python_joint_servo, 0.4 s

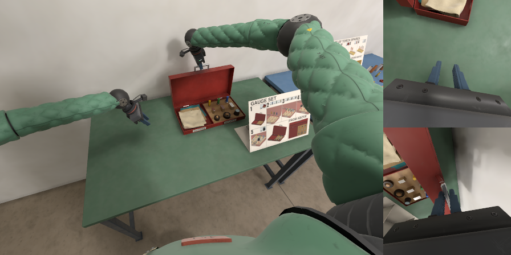R joints 94 28 -112 63 78 -72 -53, 1060 -312 279, 25 -32 -91, 97 9 24, 13. L joints 75 40 -95 99 83 -52 -27, 789 68 151, 10 -41 -90, -99 -9 -7, 29. Torso joints 891. Base. Head -14 49. Camera 146 -19 796, 63 -16 -76, -25 -97 0
right.servo_j([1.644, 0.495, -1.960, 1.094, 1.354, -1.255, -0.929])
right.gripper.move(0.013)
left.servo_j([1.300, 0.701, -1.665, 1.735, 1.441, -0.914, -0.480])
left.gripper.move(0.029)
torso.move(0.891)
base.move(0.000, 0.000, 0.000)
head.move(-0.249, 0.849)

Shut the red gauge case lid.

right.servo_j([1.672, 0.570, -1.970, 1.257, 1.280, -1.240, -0.821])
right.gripper.move(0.010)
left.servo_j([1.300, 0.701, -1.666, 1.736, 1.440, -0.914, -0.479])
